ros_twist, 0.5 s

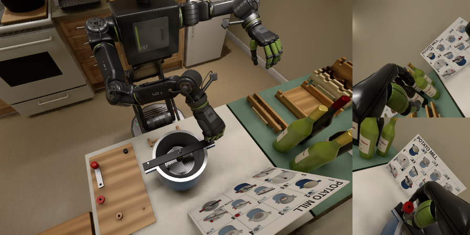R 614 31 211, 1 1 -100, 93 36 1, 14, tips 15 26 124, 15 66 126, 7 44 66, -10 41 59, -21 41 54. L 475 323 338, 45 10 -89, -89 2 -45, 50, tips 15 -14 124, 21 -79 126, 4 -79 125, -13 -80 122, -27 -82 110. Base. Camera 849 -214 759, -53 24 -81, 41 91 0

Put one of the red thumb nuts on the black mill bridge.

right_twist: {linear: {x: 0.007, y: -0.004, z: -0.022}, angular: {x: 0.02, y: 0.03, z: -0.01}}
right_gripper: {position: 0.000}
right_thumb: {thumb_x: 0.000, thumb_y: 0.000, thumb_z: 0.000}
right_index: {index_x: 0.000, index_y: 0.000, index_z: 0.000}
right_middle: {middle_x: 0.000, middle_y: 0.000, middle_z: 0.000}
right_ring: {ring_x: 0.000, ring_y: 0.000, ring_z: 0.000}
right_little: {little_x: 0.000, little_y: 0.000, little_z: 0.000}
left_twist: {linear: {x: 0.000, y: 0.000, z: 0.000}, angular: {x: 0.00, y: 0.00, z: 0.00}}
left_gripper: {position: 0.049}
left_thumb: {thumb_x: 0.000, thumb_y: 0.000, thumb_z: 0.000}
left_index: {index_x: 0.000, index_y: 0.000, index_z: 0.000}
left_middle: {middle_x: 0.000, middle_y: 0.000, middle_z: 0.000}
left_ring: {ring_x: 0.000, ring_y: 0.000, ring_z: 0.000}
left_little: {little_x: 0.000, little_y: 0.000, little_z: 0.000}
cmd_vel: {linear: {x: 0.000, y: 0.000}, angular: {z: 0.000}}
